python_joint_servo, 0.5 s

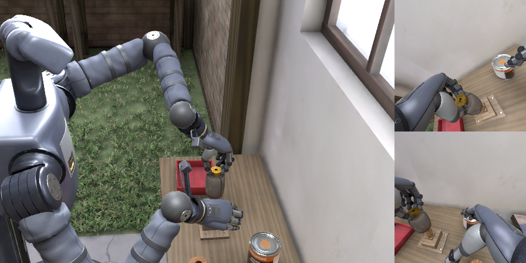R joints 21 19 -10 128 36 -90 51, 502 -114 207, 7 61 -79, 99 -11 0, 96, tips 15 -12 123, 21 106 124, 4 106 125, -13 107 122, -28 104 102. L joints 105 24 -104 110 63 -79 96, 529 35 229, 0 -1 -100, -100 -9 0, 24, tips 15 -27 124, 22 -65 126, 4 -66 125, -12 -59 122, -28 -61 109. Torso joints 527. Base. Camera 294 -1014 1117, 13 81 -57, 99 -13 4
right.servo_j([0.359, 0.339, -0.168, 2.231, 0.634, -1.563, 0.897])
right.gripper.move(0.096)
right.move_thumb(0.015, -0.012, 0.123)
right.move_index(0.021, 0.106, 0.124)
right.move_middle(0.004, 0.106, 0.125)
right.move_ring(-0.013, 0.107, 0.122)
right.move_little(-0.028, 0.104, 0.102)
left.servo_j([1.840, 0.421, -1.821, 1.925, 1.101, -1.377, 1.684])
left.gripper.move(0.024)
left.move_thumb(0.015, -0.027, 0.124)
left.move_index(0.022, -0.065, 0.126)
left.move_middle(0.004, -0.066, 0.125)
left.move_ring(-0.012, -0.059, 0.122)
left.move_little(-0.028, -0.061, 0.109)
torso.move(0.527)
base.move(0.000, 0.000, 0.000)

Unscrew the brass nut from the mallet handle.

right.servo_j([0.357, 0.339, -0.167, 2.231, 0.635, -1.561, 0.896])
left.servo_j([1.849, 0.095, -1.867, 1.517, 1.493, -1.843, 2.491])
left.gripper.move(0.009)
left.move_thumb(0.016, -0.039, 0.121)
left.move_index(0.021, -0.057, 0.124)
left.move_middle(0.004, -0.061, 0.123)
left.move_ring(-0.012, -0.060, 0.122)
left.move_little(-0.027, -0.062, 0.109)
